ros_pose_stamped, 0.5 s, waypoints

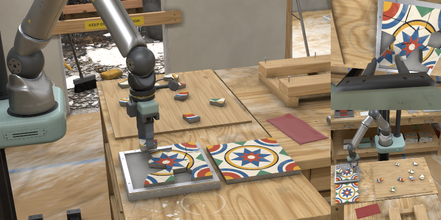R 361 -358 74, -1 0 -100, 20 -98 0, 53. Base. Camera 200 -1729 723, 15 91 -38, 98 -18 -5
pose: {position: {x: 0.3615, y: -0.3577, z: 0.0742}, orientation: {x: -0.995, y: -0.103, z: 0.003, w: 0.001}}
gripper: {position: 0.0532}
base: {forward: 0.0000, left: 0.0000, turn_left: 0.000}

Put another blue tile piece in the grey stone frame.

pose: {position: {x: 0.3649, y: -0.4499, z: 0.0718}, orientation: {x: -0.980, y: -0.200, z: 0.001, w: -0.001}}
gripper: {position: 0.0414}
base: {forward: 0.0000, left: -0.0001, turn_left: 0.000}
